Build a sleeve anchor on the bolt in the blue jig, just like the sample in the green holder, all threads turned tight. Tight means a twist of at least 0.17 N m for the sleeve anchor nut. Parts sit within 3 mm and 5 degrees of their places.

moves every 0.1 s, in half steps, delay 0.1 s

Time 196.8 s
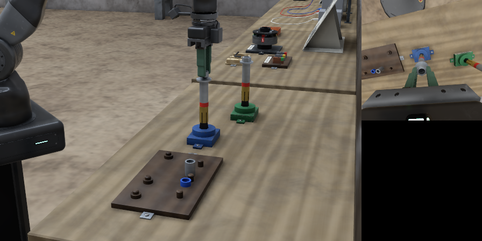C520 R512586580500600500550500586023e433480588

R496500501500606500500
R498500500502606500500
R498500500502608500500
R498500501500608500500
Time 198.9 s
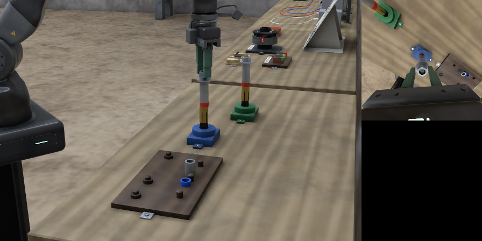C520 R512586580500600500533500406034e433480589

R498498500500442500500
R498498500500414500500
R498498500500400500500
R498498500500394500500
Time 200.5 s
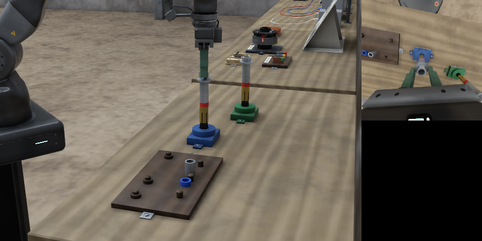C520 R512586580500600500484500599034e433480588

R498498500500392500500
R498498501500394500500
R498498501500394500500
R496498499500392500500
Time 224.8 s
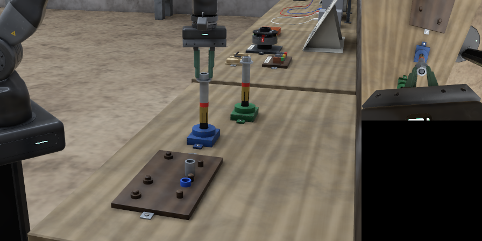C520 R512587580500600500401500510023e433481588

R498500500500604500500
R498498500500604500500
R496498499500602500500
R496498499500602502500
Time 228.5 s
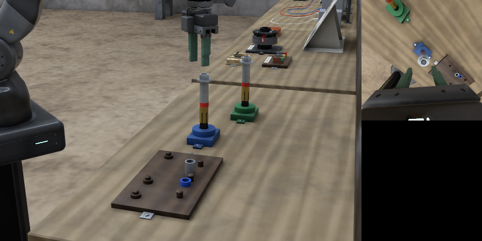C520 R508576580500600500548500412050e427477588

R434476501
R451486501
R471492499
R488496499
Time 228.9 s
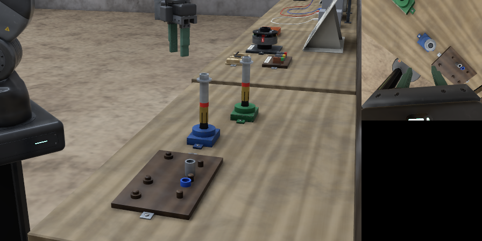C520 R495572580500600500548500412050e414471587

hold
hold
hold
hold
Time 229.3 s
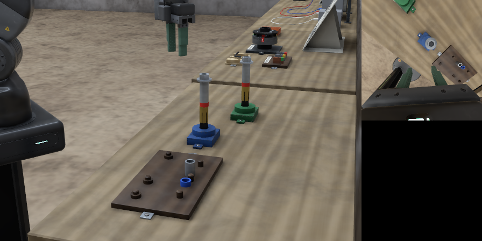C520 R495571580500600500548500412050e413470587

R499500498
hold
hold
hold
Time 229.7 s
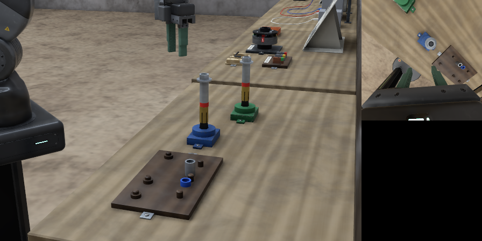C520 R495572580500600500548500412050e413470587

done
